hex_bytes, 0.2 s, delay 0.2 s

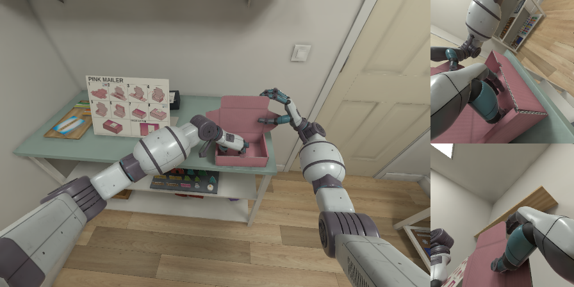R 207 465 643, -97 11 23, -5 -96 27, 87, tips 21 5 153, 29 112 155, 6 112 154. L 84 659 574, 8 91 42, -100 5 8, 51, tips 21 -22 153, 30 -94 155, 6 -94 154. Base. Head 6 47. Camera 1484, 0 73 68, 100 0 0

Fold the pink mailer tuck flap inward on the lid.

83F7D97D48727F366C4578008008008008008008008008008008008008008008008DF8108087FC800800800800800800800800800800800
